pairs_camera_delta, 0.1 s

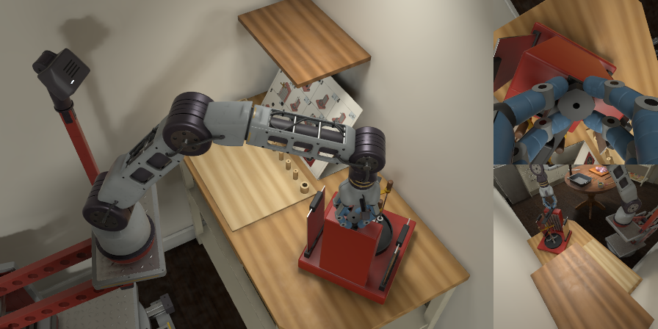R 265 131 1289, 5 64 77, -100 5 2, 13, tips 19 -14 146, 18 15 146, -18 15 146, -18 -13 146. Base. Camera 1421, -5 -64 -77

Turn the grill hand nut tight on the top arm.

position x=+0 y=+1 z=+0 rotation rx=+0.0 ry=-0.1 rz=-0.1 grip=+8 thumb thumb_x=+0 thumb_y=-6 thumb_z=+0 index index_x=+0 index_y=+5 index_z=+0 middle middle_x=+0 middle_y=+5 middle_z=+0 ring ring_x=+0 ring_y=-7 ring_z=+0 | base forward=+0 left=+0 turn_left=+0.0
